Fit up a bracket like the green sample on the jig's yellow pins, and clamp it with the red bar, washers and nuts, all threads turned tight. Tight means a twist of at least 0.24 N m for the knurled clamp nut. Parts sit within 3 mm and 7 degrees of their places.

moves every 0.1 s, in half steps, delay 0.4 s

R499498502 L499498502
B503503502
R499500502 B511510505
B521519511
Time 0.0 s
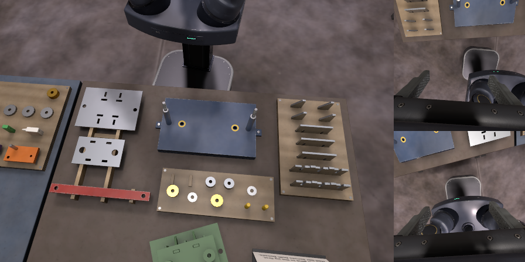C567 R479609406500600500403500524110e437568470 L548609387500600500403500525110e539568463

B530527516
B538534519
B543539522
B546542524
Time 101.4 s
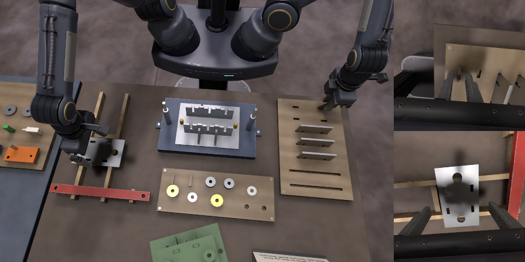C567 R421687317500600500490500400108e432588384 L605695353500600500490500401022e609580408

hold
hold
hold
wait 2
L499480502
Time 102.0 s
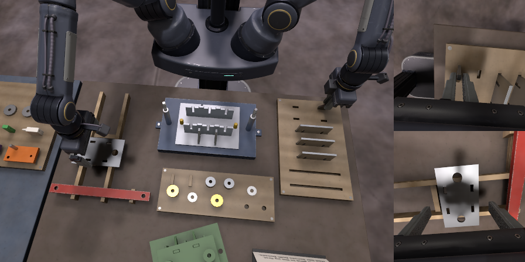C567 R421687317500600500490500400108e432588384 L605695353500600500490500401006e609580408

L497458501
L495446503500506500500
L487444502500514500500
L462450500500522500500
L435456500500530500500
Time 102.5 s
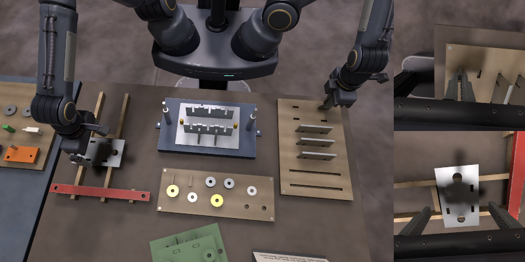C567 R421687317500600500490500400108e432588384 L605693353500600500490500401005e608579408

L418466499500534500500
L412472499499536502500
L410476500501536503500
L411478500499536502500
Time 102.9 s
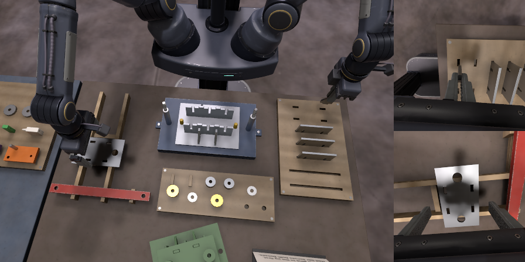C567 R421687317500600500490500400108e432588384 L601682353500600500481500402005e597573413

L410478498500536500500
L408476497500536500500
L410476498499536502500e557526455
L410476498499536502500e564534435
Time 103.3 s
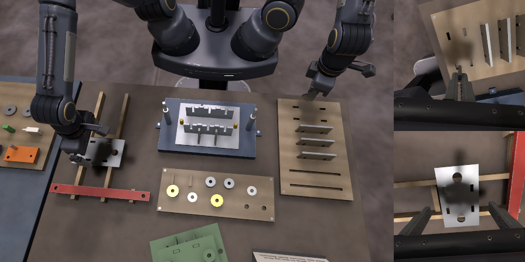C567 R421687317500600500490500400108e432588384 L583676353500600500455500410005e592571416

L410476498501536503500
L408476499502538501500
L410478498500536500500
L410476498499536502500
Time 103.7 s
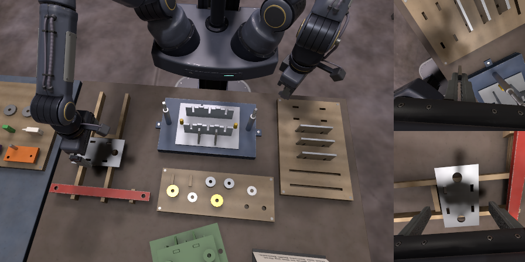C567 R421687317500600500490500400108e432588384 L563671352501600500433500426005e599574410

L408476499499536502500e475532403
L411478500500536500500e463530408
L418486499500532500500e455526420
L429498500499530502500e453524432
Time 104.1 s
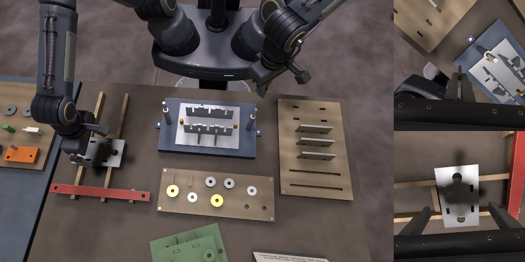C567 R421687317500600500490500400108e432588384 L544666351501600500416501446005e606582391

L443522500499528502500e459528438
L460546501499528502500e466530445
L479568501500530500500e476536450
L491578501498532499500e488540454
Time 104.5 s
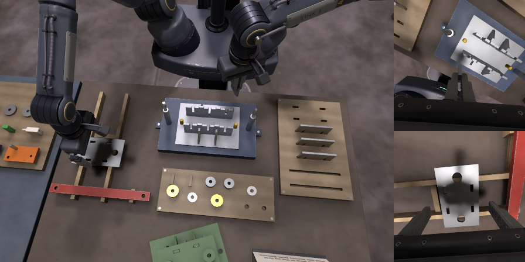C567 R421687317500600500490500400108e432588384 L525662351501600500405501470005e599588372

L497574501499530502500
L501556503499522502500
L503540503500514500500
L501524503500508500500
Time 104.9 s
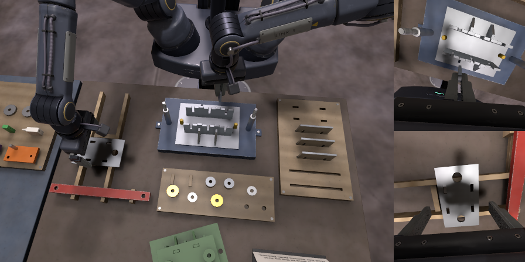C567 R421687317500600500490500400108e432588384 L515671351500600500400501491005e591594360

L502512501
hold
hold
hold
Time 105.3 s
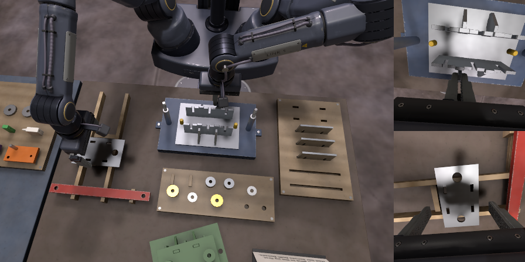C567 R421687317500600500490500400108e432588384 L515684351500600500400500508005e589601353

L499498502
L499500502
L502510501
L503520499497500501500
L503522499
L500518500
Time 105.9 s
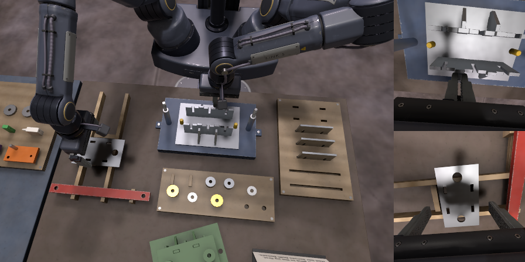C567 R421687317500600500490500400108e432588384 L515686351500600500401500510005e589602352

L500510500
hold
hold
L501502503500500500511
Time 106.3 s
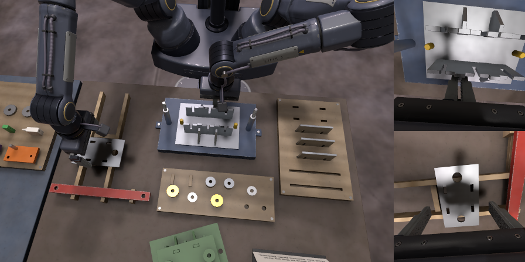C567 R421687317500600500490500400108e432588384 L515690350500600499401500510005e589603351

hold
hold
hold
hold
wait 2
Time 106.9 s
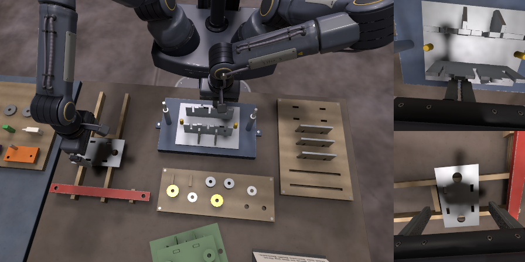C567 R421687317500600500490500400108e432588384 L515691350500600499401500510009e588603351

hold
hold
hold
L502498501
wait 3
L501478503e507498504
L501452503500502500506e512488514
L503426499500514500500e518478523
L507414498500528500500e523478526
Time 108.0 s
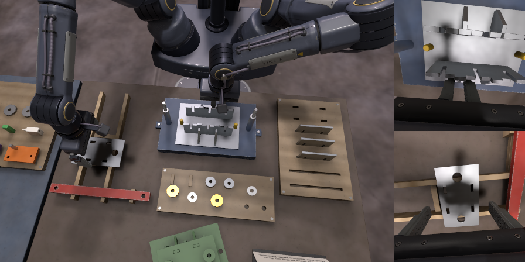C567 R421687317500600500490500400108e432588384 L515691350500600499401500510016e588603351

L517408493500536500500e530480531
L530412487500540500500e536484531
L548426476500540500500e545492529
L563446468501538498500e553502530
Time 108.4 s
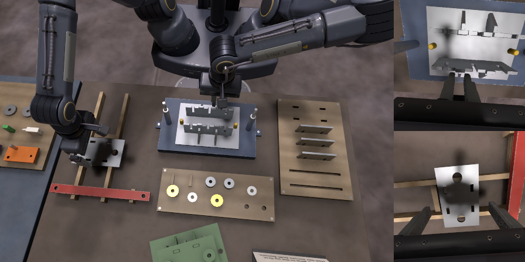C567 R421687317500600500490500400108e432588384 L516682350500600499401500514016e590601354

L576470462501538498500e558514528
L583490458500540500500e562524522
L586504457500540500500e561530520
L585510458501538498500e553532517
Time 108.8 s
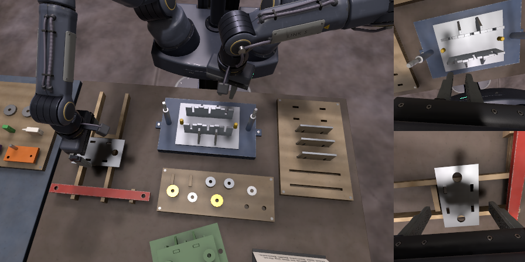C567 R421687317500600500490500400108e432588384 L522664346499600499409500541022e599597361

L584510456499538497500e549532516
L586510455499540497500e548534516
L586510457500540500500e543536516
L586510457500538500500e539538515
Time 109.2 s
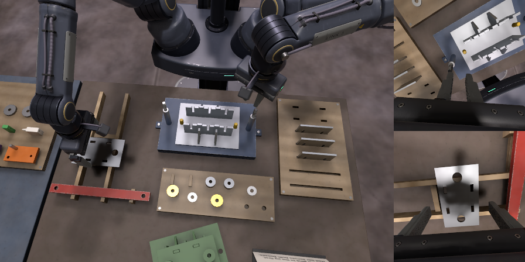C567 R421687317500600500490500400108e432588384 L539660337499600500425499566022e612601366

L586508457498538499500e535536514
L583510458499538497500e529534509
L583516458499540497500e525534506
L581524457500540500500e524538504
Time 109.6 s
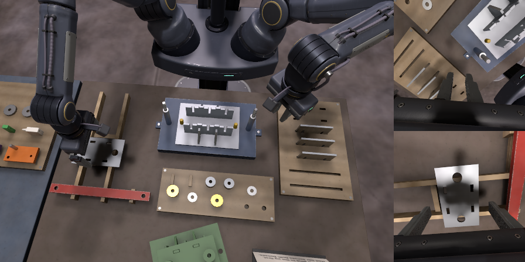C567 R421687317500600500490500400108e432588384 L557663327499600500446500584022e622609370

L571538462500538500500e521542501
L561556469499538497500e520546498
L538560479499534497500e516542497
L523558488498528499500e512538496
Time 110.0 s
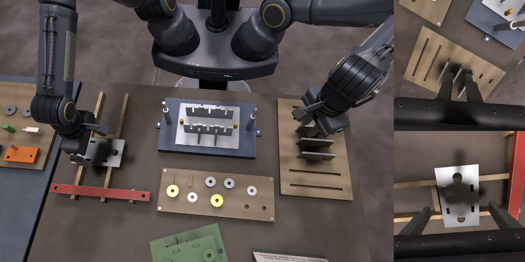C567 R421687317500600500490500400108e432588384 L575665318500600500473500596022e630616373

L509544497498520499500
L504530501498512499500
L499512502500506500500
hold
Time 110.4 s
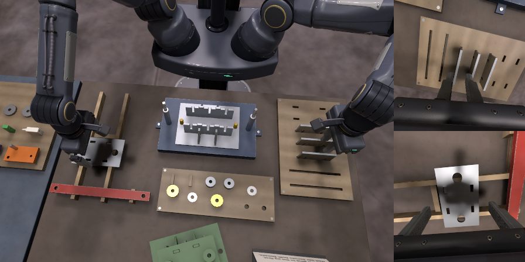C567 R421687317500600500490500400108e432588384 L588676311500600501500499600022e634625373

hold
hold
hold
hold
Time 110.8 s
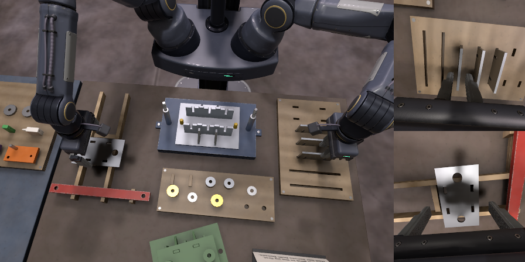C567 R421687317500600500490500400108e432588384 L589683310500600500510500599022e635630373

hold
L497500503
hold
L499498502
hold
L499500502
L499512502
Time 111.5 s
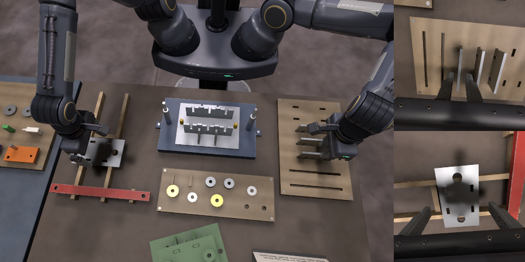C567 R421687317500600500490500400108e432588384 L589683310500600500510500599022e635630373

L501526503
L502536501
L500536500498500499500e504524495
L499532502e504524495
L499524502
L499512502
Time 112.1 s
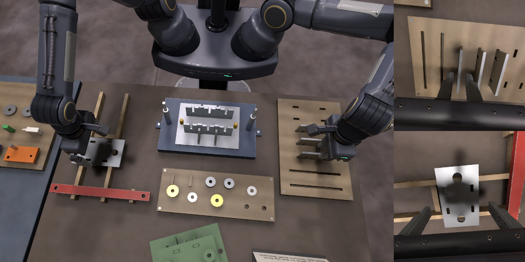C567 R421687317500600500490500400108e432588384 L589686310500600500510500599022e636631373

hold
hold
L499498502500500500478
hold
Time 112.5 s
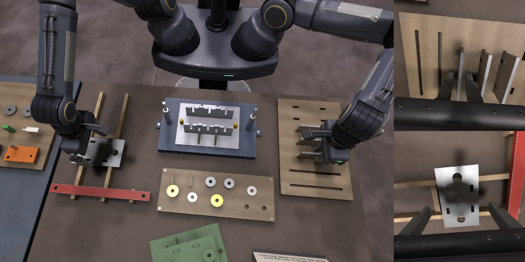C567 R421687317500600500490500400108e432588384 L589693310500600500510500599022e636635372

hold
hold
hold
hold
hold
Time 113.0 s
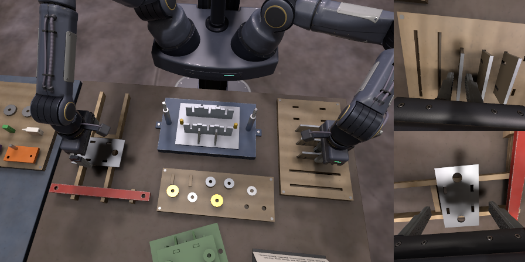C567 R421687317500600500490500400108e432588384 L589694310500600500510500599014e637635372

hold
L501476503
L499450502500498500500
L495420503500488500500e489462501
L485400506500476500500e484452499
L467394512500466500500e476442496
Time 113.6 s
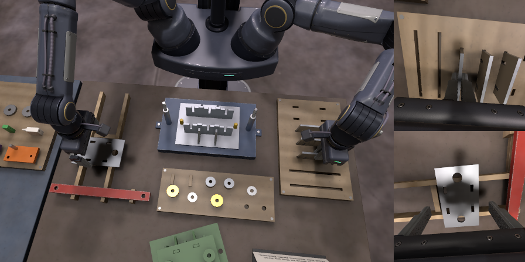C567 R421687317500600500490500400108e432588384 L589694310500600500510500599006e636635372

L448402519500462500500e469440492
L427422524500462500500e463448484
L408436529500462500500e454438485
L401454533500464500500e447432487
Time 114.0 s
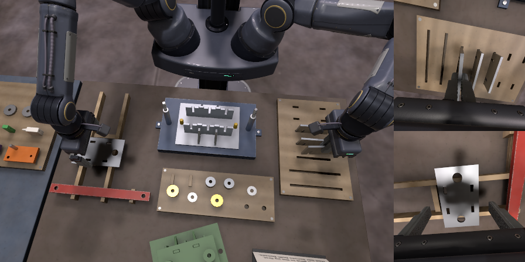C567 R421687317500600500490500400108e432588384 L587676310500600500498500600006e635627373

L394462535500462500500e445444482
L394466535500462500500e445460474
L396466533500462500500e442468471
L398468534499462502500e440470472
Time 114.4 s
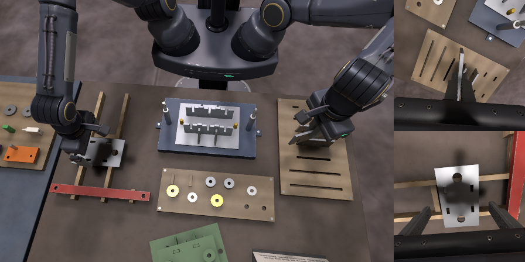C567 R421687317500600500490500400108e432588384 L571661316500600500470500595006e627614371

L396468533499462502500e434472470
L396466533499462502500e428474470
L396466533500462500500e425476471
L394466535500462500500e418478473
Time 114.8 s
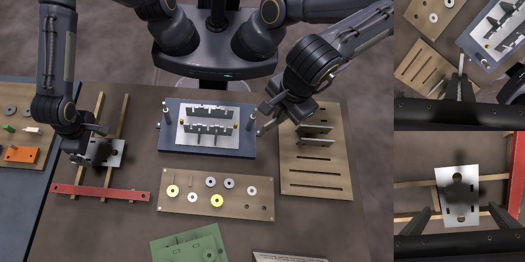C567 R421687317500600500490500400108e432588384 L548654323501600500444500583006e615604366

L394468535499462502500e415482476
L401476533499464502500e418488480
L403486531499464502500e418492481
L419510528500468500500e430500481
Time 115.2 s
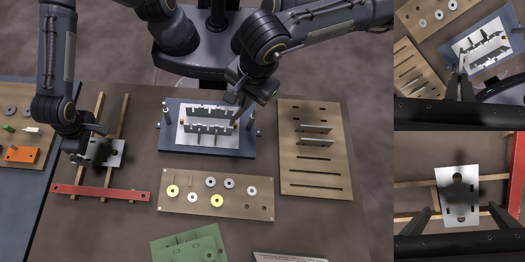C567 R421687317500600500490500400108e432588384 L526647330501600500423500564006e600598360

L436536523500470500500
L455564517499470502500
L471582512499468502500
L487578506499472502500e489522482
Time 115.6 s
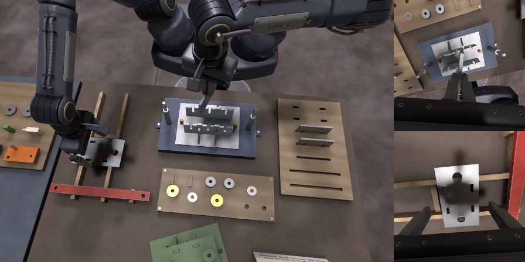C567 R421687317500600500490500400108e432588384 L504644336500600500409500541006e581595356

L497566503500478500500
L502546501500486500500
L502526501500492500500
L503512503
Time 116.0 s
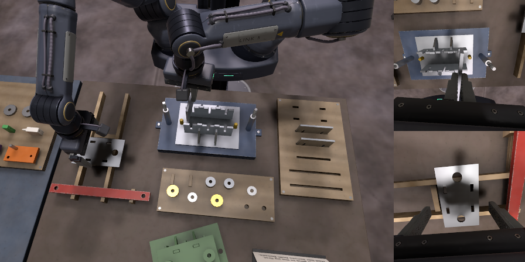C567 R421687317500600500490500400108e432588384 L495659340500600500402500520006e572597353

hold
hold
hold
hold
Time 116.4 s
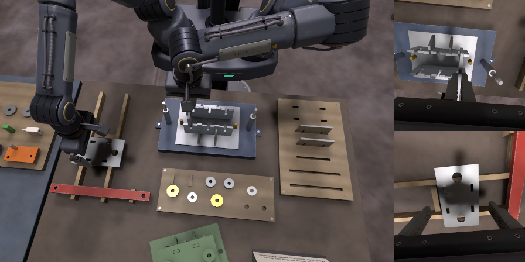C567 R421687317500600500490500400108e432588384 L494668340501600500401501510006e571600350

hold
L502498501
L504498501
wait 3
L501510503
L501526503
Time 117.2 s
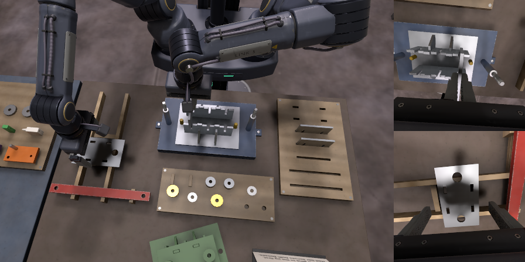C567 R421687317500600500490500400108e432588384 L495668339500600500401500510006e572600350

L504538501499500502500
L504538501e502518486
L503532503
L501524503498500499500
L501518503
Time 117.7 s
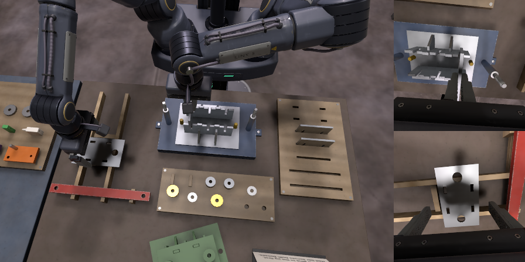C567 R421687317500600500490500400108e432588384 L495671340501600500401500510006e571601350

L501514503
hold
L502500501
hold
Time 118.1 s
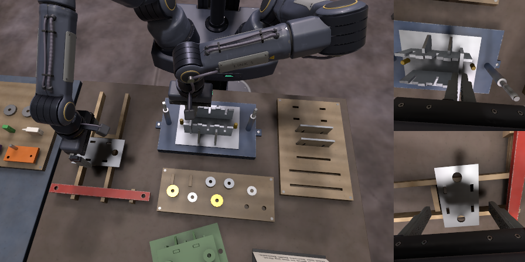C567 R421687317500600500490500400108e432588384 L495679340500600500401500510006e571603348

hold
L502512501
L501524503
L501526503
L501518503
